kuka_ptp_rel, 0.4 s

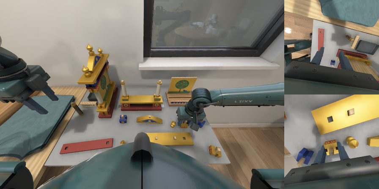R joints 98 55 -123 124 -102 65 -106, 354 -224 16, 1 0 -100, 6 100 0, 35. L joints 112 81 -91 128 -74 104 -41, 318 328 231, 0 0 -100, 100 1 0, 48. Torso joints 302. Base. Head 0 46. Camera 110 0 491, 70 0 -72, 0 -100 0

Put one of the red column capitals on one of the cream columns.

R: PTP_REL {A1 3.94, A2 1.76, A3 2.29, A4 2.18, A5 4.45, A6 3.81, A7 -1.53}
R: GRIP(25.5)
